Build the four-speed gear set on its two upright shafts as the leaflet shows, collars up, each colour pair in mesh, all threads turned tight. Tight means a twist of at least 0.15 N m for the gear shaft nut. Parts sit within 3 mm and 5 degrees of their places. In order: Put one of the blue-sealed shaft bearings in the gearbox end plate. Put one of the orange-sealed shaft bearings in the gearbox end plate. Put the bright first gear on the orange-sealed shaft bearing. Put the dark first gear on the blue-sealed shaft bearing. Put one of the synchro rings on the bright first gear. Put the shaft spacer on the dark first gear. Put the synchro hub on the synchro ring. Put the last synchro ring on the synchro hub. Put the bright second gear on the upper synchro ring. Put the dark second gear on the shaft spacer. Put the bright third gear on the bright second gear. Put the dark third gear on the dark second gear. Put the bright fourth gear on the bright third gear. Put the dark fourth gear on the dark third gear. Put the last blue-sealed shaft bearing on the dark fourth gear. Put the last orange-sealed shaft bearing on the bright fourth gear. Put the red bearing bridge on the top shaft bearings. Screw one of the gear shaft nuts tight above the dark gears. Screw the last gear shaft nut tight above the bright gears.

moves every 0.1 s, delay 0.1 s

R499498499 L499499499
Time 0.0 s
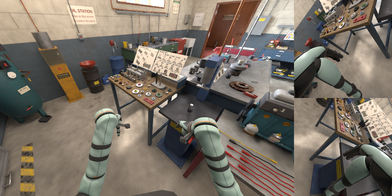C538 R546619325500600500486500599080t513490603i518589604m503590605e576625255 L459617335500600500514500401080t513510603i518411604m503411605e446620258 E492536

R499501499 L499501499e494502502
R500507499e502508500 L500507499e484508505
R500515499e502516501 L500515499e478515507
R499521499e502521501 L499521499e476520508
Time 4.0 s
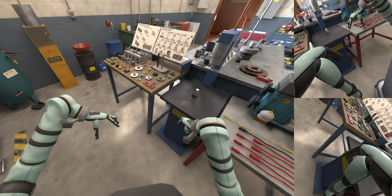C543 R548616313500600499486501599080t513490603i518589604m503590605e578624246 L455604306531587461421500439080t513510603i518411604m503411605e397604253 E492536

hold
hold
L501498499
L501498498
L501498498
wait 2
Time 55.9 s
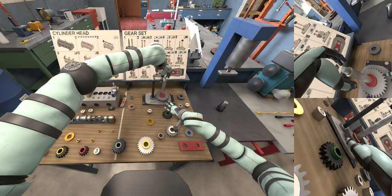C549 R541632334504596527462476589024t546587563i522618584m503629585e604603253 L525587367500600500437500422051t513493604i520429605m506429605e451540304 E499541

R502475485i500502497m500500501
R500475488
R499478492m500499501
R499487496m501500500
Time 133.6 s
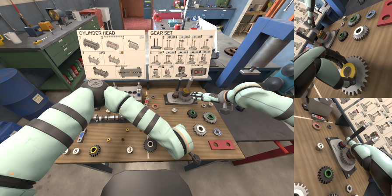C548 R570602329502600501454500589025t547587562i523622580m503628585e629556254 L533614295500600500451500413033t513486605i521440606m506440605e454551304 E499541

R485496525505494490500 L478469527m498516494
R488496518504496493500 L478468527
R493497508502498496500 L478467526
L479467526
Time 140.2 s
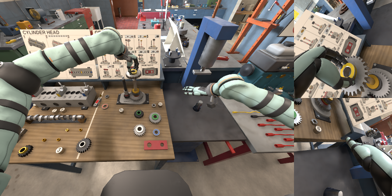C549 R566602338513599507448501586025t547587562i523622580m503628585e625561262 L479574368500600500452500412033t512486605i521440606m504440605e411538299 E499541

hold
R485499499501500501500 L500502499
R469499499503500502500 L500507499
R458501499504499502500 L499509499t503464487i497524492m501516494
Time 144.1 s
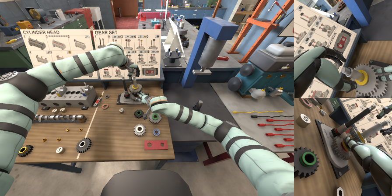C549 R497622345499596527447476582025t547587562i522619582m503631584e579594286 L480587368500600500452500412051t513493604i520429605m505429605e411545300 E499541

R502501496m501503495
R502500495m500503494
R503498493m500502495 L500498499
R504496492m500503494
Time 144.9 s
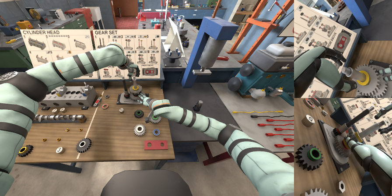C549 R500619340499596528447476582026t547587562i522620581m504631582e583595284 L480587368500600500452500412051t513493604i520429605m505429605e411545300 E499541

R506481488m500499502
R503488493
hold
Rm500497504
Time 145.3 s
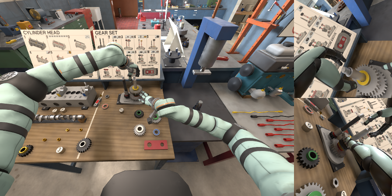C549 R502613336499596528447476581025t547587562i522620581m504631582e584593285 L480587368500600500452500412051t513493604i520429605m505429605e411545300 E499541

Rm500498503
hold
hold
L501498499
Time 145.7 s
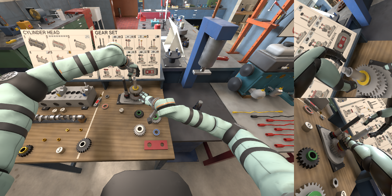C549 R502613336499596528447476582024t547587562i522620581m504629585e584593285 L480587368500600500452500412051t513493604i520429605m505429605e411545300 E499541

R501499499
L501498499
R501498499
hold
hold
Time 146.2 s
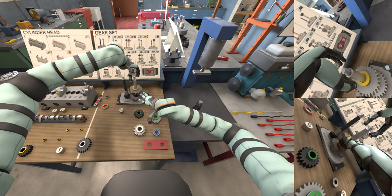C549 R502613336499596528447476582024t547587562i522620581m504629586e585593285 L480587368500600500452500412051t513493604i520429605m505429605e412545300 E499541

Rt502498501i500499502
Rt515484510i499492509m500495505
Rt518460526i499482516m501485513
Rt500436537i498475518m502471517
Rt464423534i498477514m502470514
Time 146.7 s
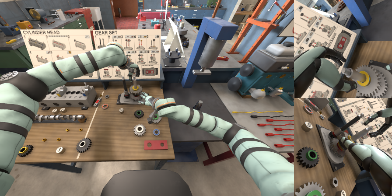C549 R502613336499596528447476582037t564565578i521609593m504619595e585593285 L480587368500600500452500412051t513493604i520429605m505429605e412545300 E499541

Rt454438519m501479507
Rm500488503
Rt483481498m500494501
Rt490492498i500499501
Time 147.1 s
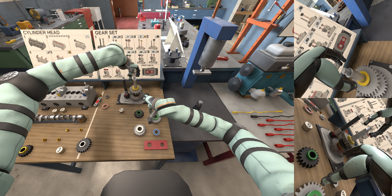C549 R502613336499596528447476582080t521495605i520590604m506592605e585593285 L480587368500600500452500412051t513493604i520429605m505429605e412545300 E499541

hold
Li500499500m500501500
Lt500504501i498495501m499509498
Lt500510501i496488500m499527483
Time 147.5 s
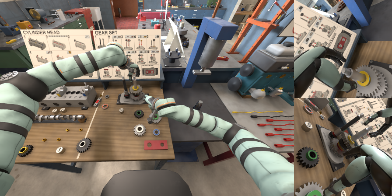C549 R502613336499596528447476582080t513490603i520590604m506590605e585593285 L480587368500600500452500412051t513493604i520428606m505429605e412545300 E499541

Lt500515500i495485499m500532467
Lt500513498i495488497m500522463
Lt500508498m501510474
hold
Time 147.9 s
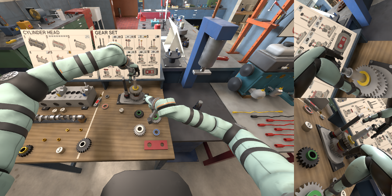C549 R502613336499596528447476582080t513489603i520589604m506590605e585593285 L480587368500600500452500412058t513509604i514413604m505462570e412545300 E499541

Li499499500m500501496
Lm500500498
hold
hold
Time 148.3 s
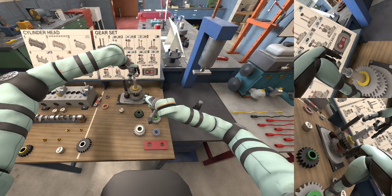C549 R502613336499596528447476582080t513489603i520589604m506590605e585593285 L480587368500600500452500412060t512510603i513411604m505463562e412545300 E499541

hold
Le503516501
Le505528501
Le508530501
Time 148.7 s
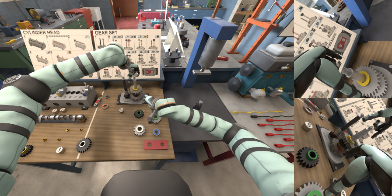C549 R502613336499596528447476582080t513489603i520589604m506590605e585593285 L480586368500600500452500412060t512510603i513411604m505463562e412551300 E499541

Le510529500
Le509522500
hold
hold
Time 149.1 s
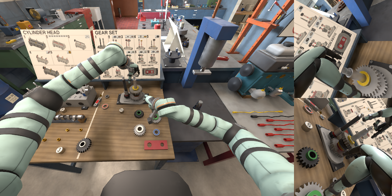C549 R502613336499596528447476582080t513489603i520589604m506590605e585593285 L480587368500600500452500412060t512510603i513411604m505463562e415560300 E499541

hold
R503494496497506500500t499504501i500496501m500499500 L494485495499499499500t500497501i500501500
R506489493495513500500t499511501i500491501m500493500 L486472491499498498500t500491499i500506501
R507489492494516501500t500516501i500486501m500488500 L477466485499497497500t500486495i500511497
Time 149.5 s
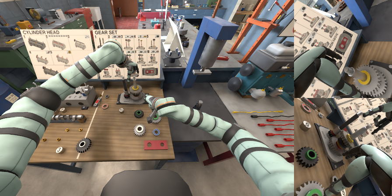C549 R504611335501597524455479587080t513494604i520585605m506588605e582594285 L477581366502600499453500412056t512507604i513413604m505463562e411557299 E499541

R507492492494516501500t500513500i500488500m500489500 L470466480498496496500t500485489i500515490
R506495492494516501500t500504500i500496500m500489500 L463472476497495495500t500488488i500513487
R506498493494516501500t500503500i500496500m500495500 L458481473497495495500t500493495i500507495
R507501493494516501500m500495500 L456490471497496495500t501491498i501508499m500500498
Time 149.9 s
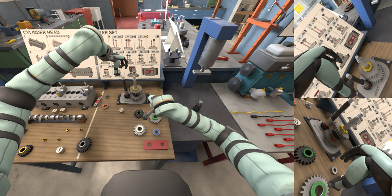C549 R507609332503599514478487597057t513505605i520574605m506574606e576599283 L462570357509600497460501408031t513490593i513431594m505463562e396552291 E499541

R507504493494516502500t500505500i500499500m500500499 L455496471498496495500t500499498i500502498m501500500
R507508493494516502500t500509500i500498500m500498500e487512491 L454498471498496496500t500496499i500505498m500500499
R507511493495516502500t500502500i500499500 L454499470497496496500t499505499i499495498m500500501e466499460
R507511494495515502500t500498500 L455499470497496496500t500502499i500498499
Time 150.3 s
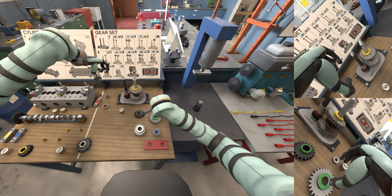C549 R510613329502600505502495600048t513511605i520572605m506573605e570605279 L442569344516599496466502406025t513487592i513434593m505463561e379551274 E499541

R507511494495514502500 L455499471497496496500
R504507496497508501500t500497500 L455500471497496496500i500500499
R502502498 L455501470497496495500
R502499499500501500500 L455504470498496495500
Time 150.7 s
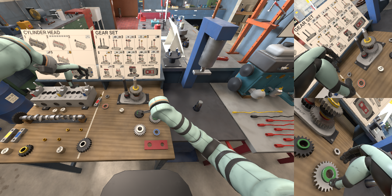C549 R512617328500600500515500599051t513508605i520572605m506572605e567609275 L422569332524597494472501404028t513489591i513432592m505463562e367545251 E499541

R501498499 L456508471498495496500e491473447
L463512475498496497500e496480457
R501499499 L470514480498497497500e496507471
L470516480499497497500e495532475
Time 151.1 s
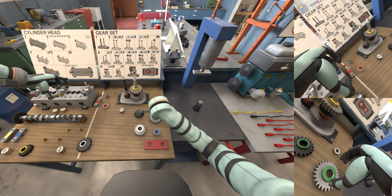C548 R512617328500600500516500599052t513507605i520572605m506572605e566609276 L406575322530595494477501403029t513489591i513432592m505463562e364539233 E499541

L465521477499496496500
L461525475499496496500
L461527474499496496500
L461528473499496496500
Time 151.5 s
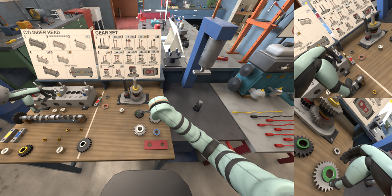C549 R512617328500600500516500599052t513507605i520572605m506572605e567609275 L390585312537593495483502401029t513489591i513432592m505463562e364557219 E499541

L462529474499495496500
L462529475499495496500
L461529475498496496500
L461529474498496496500
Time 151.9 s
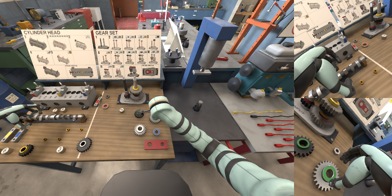C548 R512617328500600500516500599052t513507605i520572605m506572605e567609276 L373598301543590497490501401029t513489591i513432592m505463562e367568209 E499541

L462528474499495496500
L462528474499495496500
L462529474499496496500
L464528476499496496500
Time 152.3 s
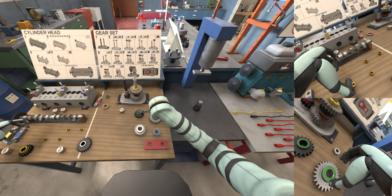C548 R512617328500600500516500599052t513507605i520572605m506572605e567609276 L356611290550587499496501400029t513489591i513432592m505463562e370575206 E499541

L468524479499496497500
L474520481499497498500
L481514486499498499500
L488509490500498499500
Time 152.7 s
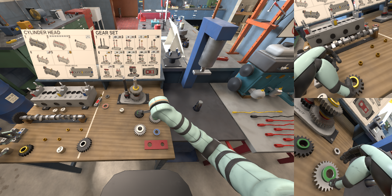C548 R512617328500600500516500599052t513507605i520572605m506572605e567609276 L345620283554584500501500400029t513489591i513432592m505463562e371578208 E499541

L495504495
hold
L501498499
hold
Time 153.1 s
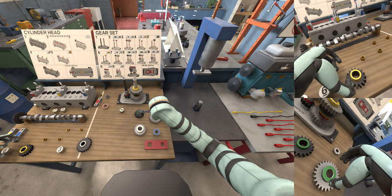C548 R512617328500600500516500599052t513507605i520572605m506572605e567609276 L343621282555584501502500400029t513489591i513432592m505463562e371579209 E499541

hold
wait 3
L506504499
L511511499499500500500
L512512499
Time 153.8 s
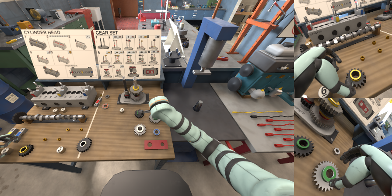C548 R512617328500600500516500599052t513507605i520572605m506572605e567609276 L345623282554584501502500400029t513489591i513432592m505463562e372580208 E499541

L511511499
L509509499
L507507499
L506506499
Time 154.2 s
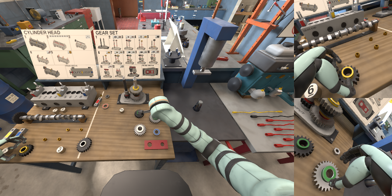C548 R512617328500600500516500599052t513507605i520572605m506572605e567609276 L349628282554584500502499400029t513489591i513432592m505463562e373583207 E499541

L506506499
L504503499
hold
hold
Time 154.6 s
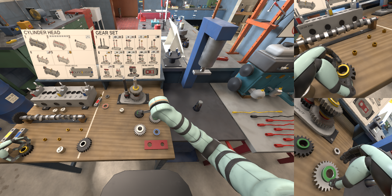C548 R512617328500600500516500599052t513507605i520572605m506572605e567609276 L350631282554584500502499400029t513489591i513432592m505463562e374584206 E499541

Lt501494500i501505500
hold
Li501505500
Li500505500
Li500505500
